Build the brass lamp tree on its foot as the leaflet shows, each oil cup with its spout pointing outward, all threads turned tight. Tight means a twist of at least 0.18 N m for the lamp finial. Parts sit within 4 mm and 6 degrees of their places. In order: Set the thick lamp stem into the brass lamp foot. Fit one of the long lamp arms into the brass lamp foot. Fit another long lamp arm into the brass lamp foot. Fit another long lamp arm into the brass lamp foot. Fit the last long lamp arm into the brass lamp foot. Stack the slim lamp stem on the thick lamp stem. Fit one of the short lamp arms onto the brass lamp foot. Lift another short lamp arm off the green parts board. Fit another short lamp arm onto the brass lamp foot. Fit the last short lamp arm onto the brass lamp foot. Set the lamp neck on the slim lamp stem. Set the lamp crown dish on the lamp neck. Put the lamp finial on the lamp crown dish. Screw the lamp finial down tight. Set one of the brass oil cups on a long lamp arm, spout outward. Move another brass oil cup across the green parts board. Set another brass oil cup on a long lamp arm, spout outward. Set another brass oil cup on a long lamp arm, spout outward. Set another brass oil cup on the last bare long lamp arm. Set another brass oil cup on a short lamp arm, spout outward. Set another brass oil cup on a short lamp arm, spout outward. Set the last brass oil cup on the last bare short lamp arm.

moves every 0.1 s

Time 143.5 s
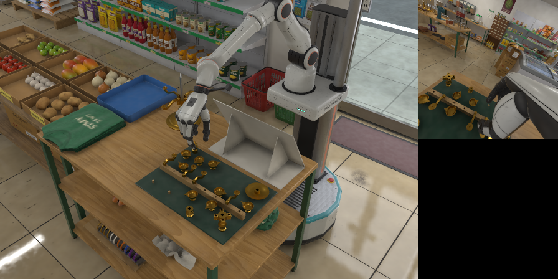C537 R486750571514598485433499426030t521530676i522603678m509562606r486557594l470555584e569649670

R515509442496500498500
R515509442496500498500
R516509441496500498500
R516510442496500498500
R515510443496501498500
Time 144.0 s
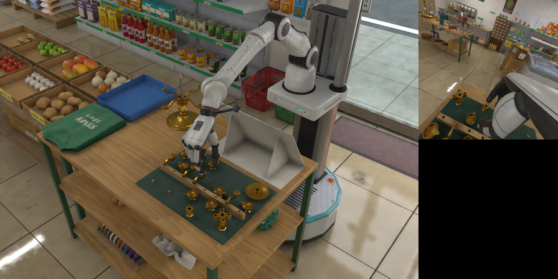C537 R495755538519596481433499426031t521530677i522603678m509562606r486557594l470555584e566663653

R515512445497501499500
R514514451497500500500
R512519460497500500500
R510524470
R508524481
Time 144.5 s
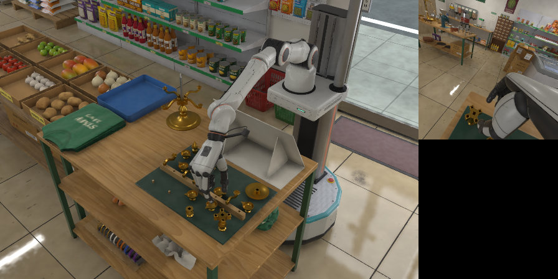C537 R502765513521595479433499426031t521530677i522603678m509562606r486557594l470555584e565684638

R504519491
R501510498
hold
hold
hold
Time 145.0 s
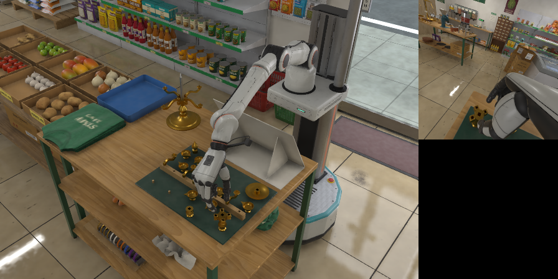C537 R504771510521595478433497426031t521530677i522603678m509562606r486557594l470555584e566688636

R499499502
R499499502
R498499503
R498499504
hold
hold
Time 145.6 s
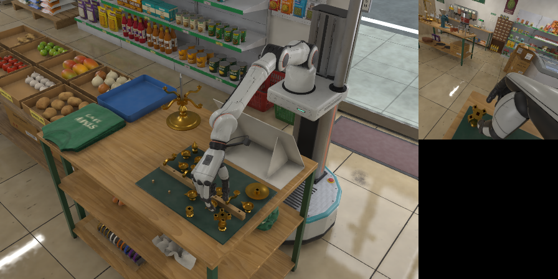C537 R503771511521595477433497426031t521530677i522603678m509562606r486557594l470555584e565688637

hold
R503508499t500503500i499497500
R505517497t501505500i500498500m500500499r500500499
R506524495t501511499i501492499m500500497r500500497l500501498
R505522495t500501500i500499500m499500500r499500500l500501500
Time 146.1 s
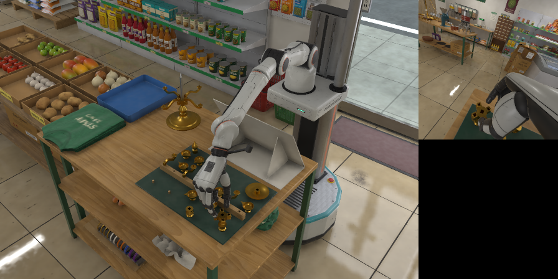C537 R505779509521595478433497426021t522537676i522598678m509562604r486557592l470556583e565692635

R504518497500501500500i499499500m500500501r500500501l500500501
R503511498t499500500i499500500m500500502
R502505500t500504500i500496500
R501501501i500496500
Rt500504500i500496500
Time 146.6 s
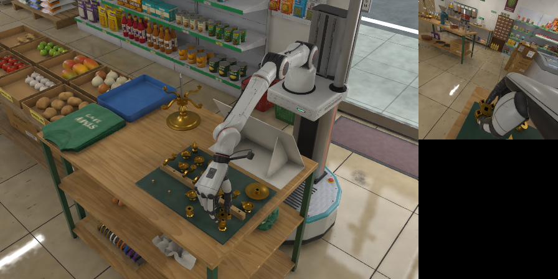C537 R506784507521595478432498427018t522539676i522596678m509562605r486557594l470555585e566695634

R500499501t500504500i500496500
Ri500496500
Rt500499500i500496500
Ri500496500
Rt500501500i499500500
Rt500509498i500493498m500500498r500500498l500500498
Rt501516496i502486496m500499495r500500496l501500496
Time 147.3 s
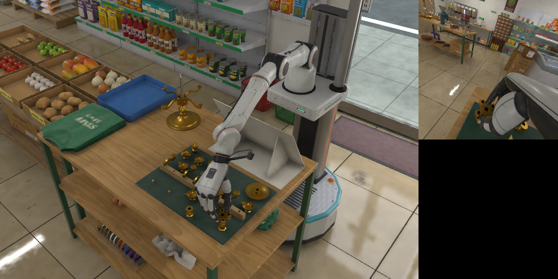C537 R506784507521595478432498427014t522541677i522592678m509562605r486557594l470555585e566696633

Rt502520494i503481494r500500496l501501496
Rm500500495r500500496l501501496
Rt501519495m500500495r500500496l501501496
Rr500500496
R501497501m500500496r500501496l500501497
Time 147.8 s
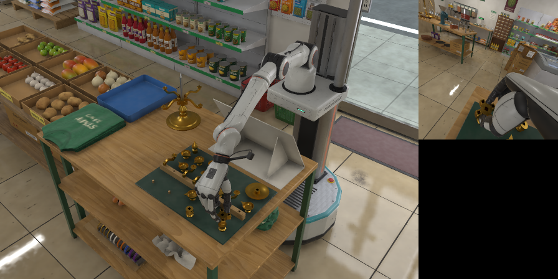C537 R506784507521595478432498427012t522543676i522591678m509561597r486557587l470557578e566696633

Rm500500496r499501496l500501497
hold
Rm500500496r499501496l500501497
hold
Rm500501497l500501498
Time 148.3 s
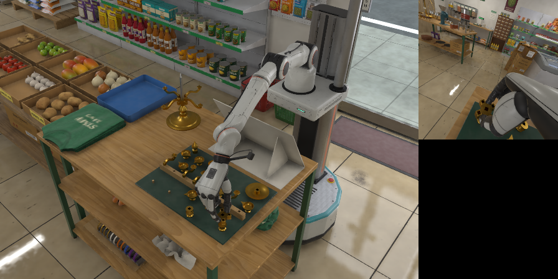C537 R506784507521595478432498427012t521543676i522591678m509561591r486558581l469558574e566696633

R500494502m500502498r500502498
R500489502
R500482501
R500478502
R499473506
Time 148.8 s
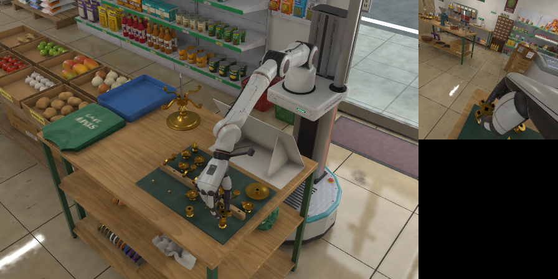C537 R506778507520595478432497427013t521543676i522591678m510563589r486560580l469559573e566692634

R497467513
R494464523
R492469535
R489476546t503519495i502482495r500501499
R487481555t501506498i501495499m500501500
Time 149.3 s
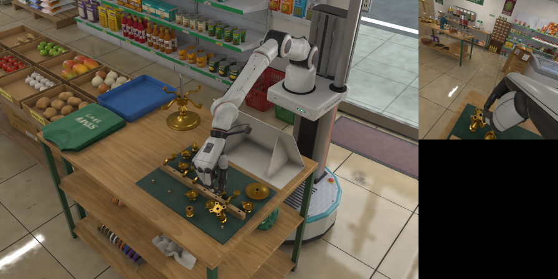C537 R503763521520595477432496427000t523558672i524576673m510563589r486560580l469559573e567672644

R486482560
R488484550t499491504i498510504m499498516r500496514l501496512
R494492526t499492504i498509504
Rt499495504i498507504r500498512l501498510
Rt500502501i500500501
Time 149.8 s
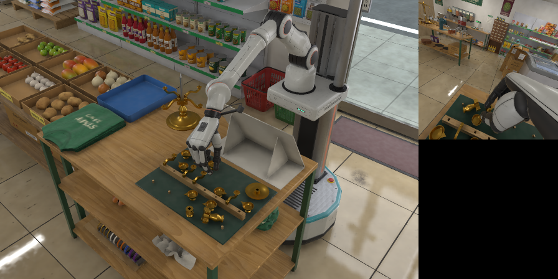C537 R498756540520595477432497427001t521551676i522585678m509561604r486557593l470555584e568660655

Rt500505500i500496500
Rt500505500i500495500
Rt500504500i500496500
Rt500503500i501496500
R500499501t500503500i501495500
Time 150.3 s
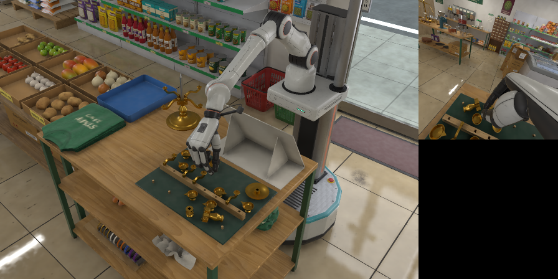C537 R498757540521595478432498427000t522558676i523579678m509561605r486557594l470556585e568660655

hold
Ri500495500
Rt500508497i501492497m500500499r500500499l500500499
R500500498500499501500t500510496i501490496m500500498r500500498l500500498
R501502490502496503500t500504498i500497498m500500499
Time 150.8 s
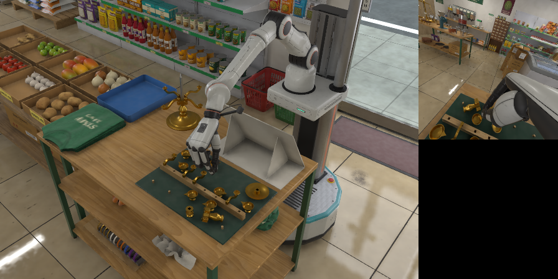C537 R498757540520595478433497426000t521559676i523576678m509562604r486557593l470556584e567660655

R501505481504492505500t500499500i500500499m500500501r500500501l501500500
R502507475508485509500t500489500i499509500l501500501
R503508473509481513500t500484500i498516501
R504507474508480515500t500480500i498517500l500500501
R503508476507480515500t500484500i499515500
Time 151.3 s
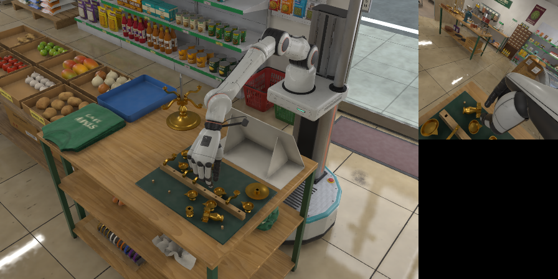C537 R498761527506600496456499410010t521544676i522589678m509562605r486557594l470556584e565675643

R502508480506482513500
R502509483504484512500t500496500
R501509487502486511500
R501510490501488510500
R499511493501490508500
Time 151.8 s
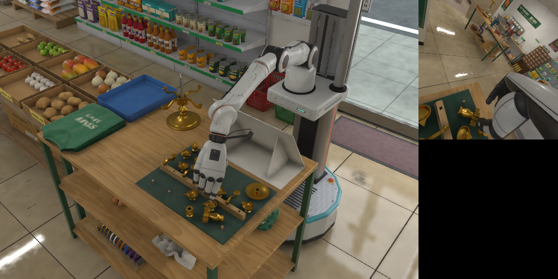C537 R498767519484599504484501401024t521534676i522598678m509562605r486557594l470555585e565690636

R498512496501493506500
R497513499500496503500t500501500
R498512500499498502500
R498507501
hold
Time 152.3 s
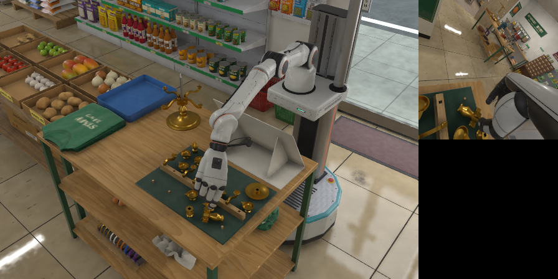C537 R496773517477597503492502400023t521535676i522598678m509562605r486557594l470555585e565694634

hold
hold
R498508502t500503500i499497500
R496518503t500504500i499496500
R494524503499501500500i500496500
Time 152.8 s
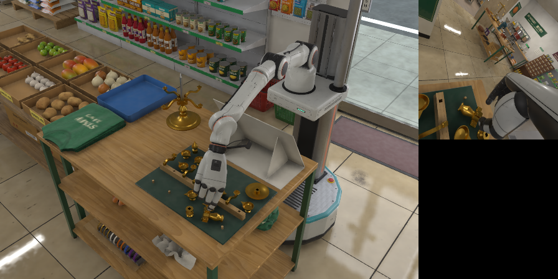C537 R495777517477597503492502400020t521538676i521596678m509561605r486557594l470555585e564697634

R494523502t500503500i500495500
R496519502499500500500t500503500
R497513502i500495500
R498505501t500503500i501495500
Rt500503500i501495500
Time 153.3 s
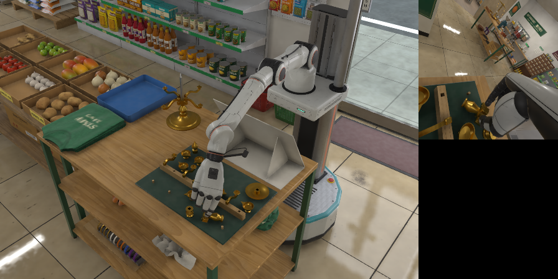C537 R493786517478597502492501400013t522542676i522590678m509561605r486557594l470555585e563702634

Rt500503500i501495500
Rt499503500i500495500
Rt499503500i500495500
Rt500503500i500495500
Rt500503500i500495500
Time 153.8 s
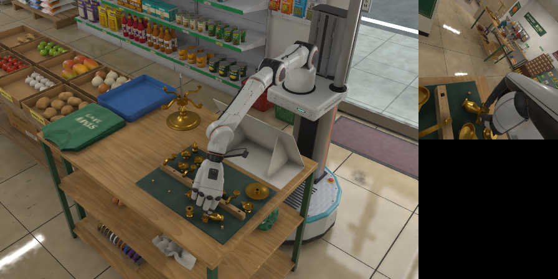C537 R493786517477597502492500400004t521546676i523583679m509562605r486557594l470555585e563702634

Rt500503501i499500500
Rt500501500
Rt500504499i501493498m500500499r500500499l500500499
Rt501509497i502486496m500500496r500500496l501500496
R500499502t502513495i503482494m500500495
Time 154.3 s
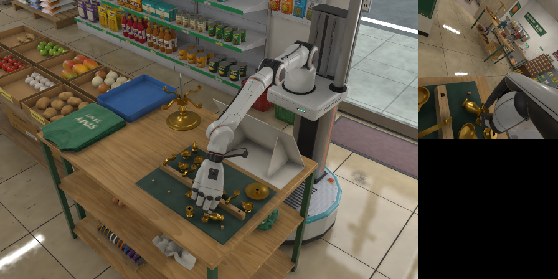C537 R493786517477597502492500400001t521548676i523580678m509562604r486557592l470555583e563702634

Rt502514496i503485495m500500495r500500496l501501496
Rt501515495i502485495m500500495r500500496l501501496
R501499503t501515496m500500496r500500496
Ri502485495m500500496r500501496l500501497
Rm500500496r499501496l500501497
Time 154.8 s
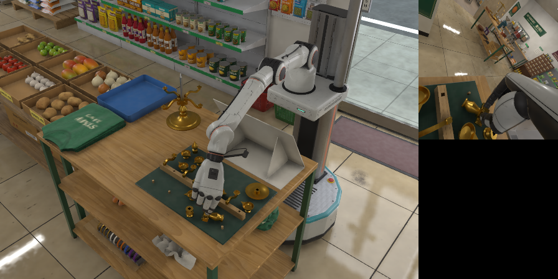C537 R493786517477597502492500400001t521548676i523579678m509562597r486557586l470557577e563701634

hold
Rm500500496r499501496l500501497
Rm500500496l500501497
R501499502
R504497502m500501497r500502498l500501499
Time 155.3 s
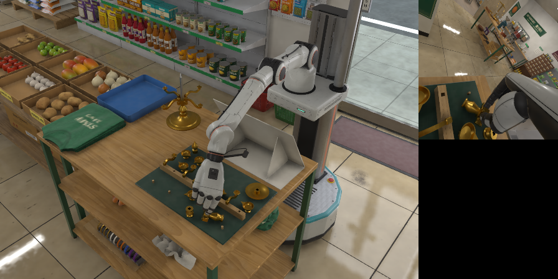C537 R493786518477597502492500400001t521548676i523579678m509562591r486558581l469559573e563701634

R506495501
R508492501
R508490500
R510490501
R511490501
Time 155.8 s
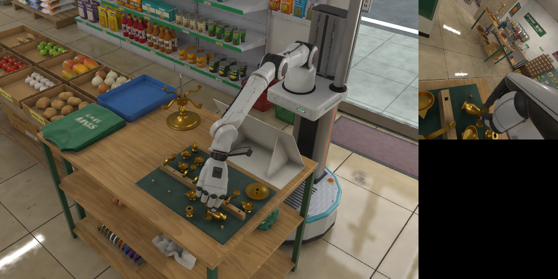C537 R497784517477597502492500400001t521548676i523579678m509564589r486560580l469559573e565695634

R511491501
R510492500
R511494501
R509494501
R508495501
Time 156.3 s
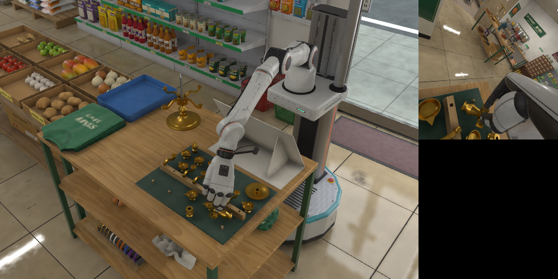C537 R503782517477597502492500400001t521548676i523579678m509564589r486560580l469559573e568690634

R505497501
hold
R501497501
hold
hold
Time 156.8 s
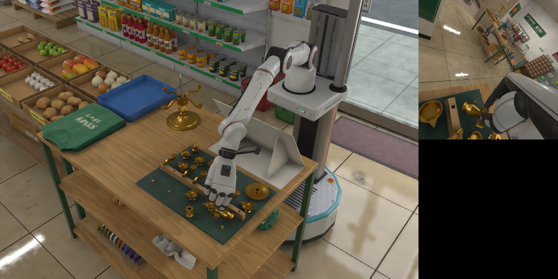C537 R504782516477597502492500400001t521548676i523579678m509564589r486560580l469559573e568689634

R500497502
hold
R499496502500502504500
R498494502501504509500
R499494501501505512500
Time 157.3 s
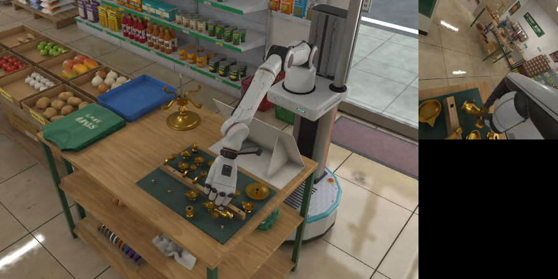C537 R503781517472596504489500401001t521548676i523579678m509564589r486560580l469559573e570687634

R499496501501505514500
R499497501502504514500
R499497501502504513500
R498497501502505514500
R499498500503505514500
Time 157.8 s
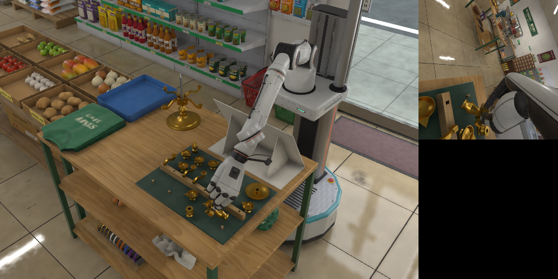C537 R501780517451587509480499402001t521548676i523579678m509564589r486560580l469559573e577684632

R498499499503504513500
R497499500502503511500
R497499501501502508500
hold
hold
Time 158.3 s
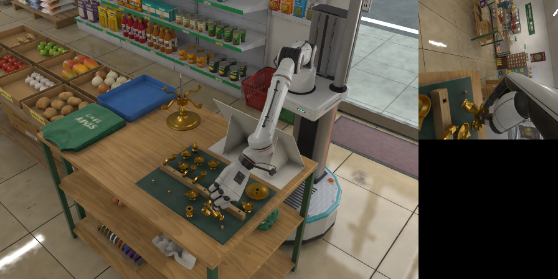C537 R499780517439578515475499403001t522548676i523579678m509564589r486560580l469559573e580687629

hold
R501500502
R501503502
R501504502
R500503501
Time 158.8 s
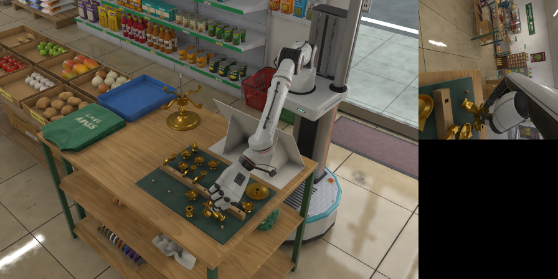C537 R499782517438577515475499403001t522548676i523579678m509564589r486560580l469559573e580688629

R502500501
R504499501
R506498501
R508498500
R510497499
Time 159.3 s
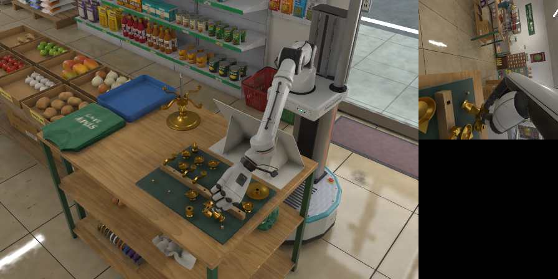C537 R501782516438577515475499403001t521548676i523579678m509564589r486560580l469559573e581688628

R511497499
R511498499t503515496r500501499
R511498499
R511499499
R510499499
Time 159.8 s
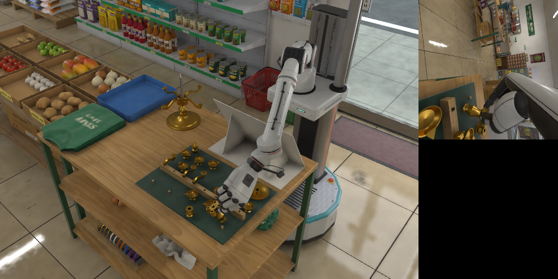C537 R507781515438577515475499403001t522549676i523579678m509564589r486561579l469559572e584687628

R506499500
hold
hold
R503499501
R506500500
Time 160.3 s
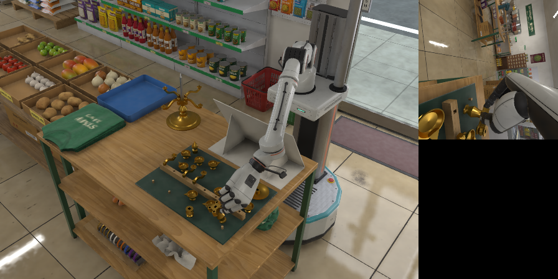C537 R509782514438577515475499403001t522549676i523579678m509564589r486561579l469559572e584686628

R509501500
R509501500
R510502500
R509502500
R508502500
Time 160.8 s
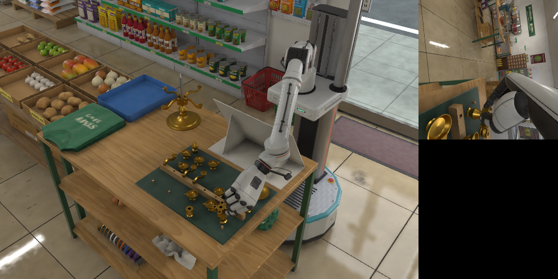C537 R513783513438577515475499403001t522548677i523579678m509564589r486561579l469559572e587686627

R506501500
R504500501
R502500502
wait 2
Rt501511496i502489496
R500499501t500504499i500496499
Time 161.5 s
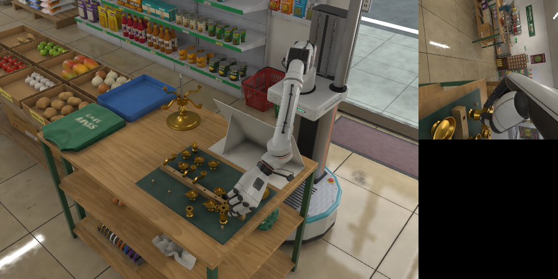C537 R515784513438577515475499403001t522548676i523579678m509564589r486561579l469559572e587687626

Rt500499500i500501500
Rt500499500
R500499502t500499500i500502500
Rt500498500i499502500
Rt500495500i499507500m500499502r500499502l500499502
Rt500491500i498514499m500500503r500496504l500500504
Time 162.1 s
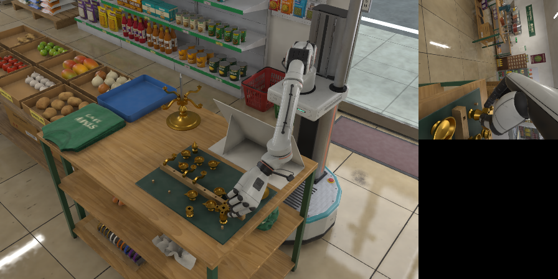C537 R515784513438577515475499403009t522543677i522585679m509563590r486560581l469559573e587687626

Rt500494500i499511499m500499510r500497509l501497507
Rt499499500i499506500m500499506r500499506l501499504
R500497501m500499510r500500504l501498506
R500487501i500498500m500500508r500500503l501498504
R500477502500501499500l501498504
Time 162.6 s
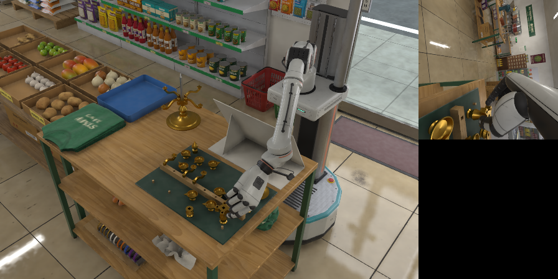C537 R515781513438577515475499403016t521540677i521593678m509561603r486557589l470556582e587686627

R498474502499504495500r500500503l500500502
R496480503497508491500t500497500i500502500r500500503l500500502
R493482503494513485500t500491500i500508500r500500503
R492484504492517480500t500490500i500510500
R489485507489520478500
